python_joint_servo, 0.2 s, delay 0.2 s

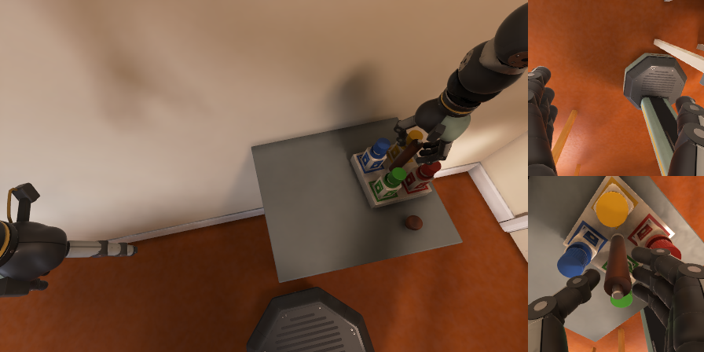R joints 127 47 -134 105 -69 20 -82, 525 -318 176, 1 1 -100, -71 -70 -1, 34, tips 0 -26 145, 23 25 147, 0 25 147, -23 25 147. L joints -10 132 15 123 -65 34 -130, 411 380 278, 0 0 -100, 0 -100 0, 126, tips 0 76 145, 23 -74 147, 0 -74 147, -23 -74 147. Torso joints 692. Base. Camera 295 65 707, 41 -4 -91, -22 -97 -6
right.servo_j([2.223, 0.814, -2.333, 1.827, -1.199, 0.349, -1.436])
right.gripper.move(0.034)
right.move_thumb(0.000, -0.026, 0.145)
right.move_index(0.023, 0.025, 0.147)
right.move_middle(0.000, 0.025, 0.147)
right.move_ring(-0.023, 0.025, 0.147)
left.servo_j([-0.174, 2.300, 0.255, 2.152, -1.141, 0.592, -2.265])
left.gripper.move(0.126)
left.move_thumb(0.000, 0.076, 0.145)
left.move_index(0.023, -0.074, 0.147)
left.move_middle(0.000, -0.074, 0.147)
left.move_ring(-0.023, -0.074, 0.147)
torso.move(0.692)
base.move(0.000, 0.000, 0.000)

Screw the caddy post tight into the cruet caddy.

right.servo_j([2.214, 0.822, -2.313, 1.831, -1.216, 0.343, -2.348])
right.move_thumb(0.000, -0.027, 0.145)
left.servo_j([-0.173, 2.300, 0.256, 2.151, -1.141, 0.594, -2.265])
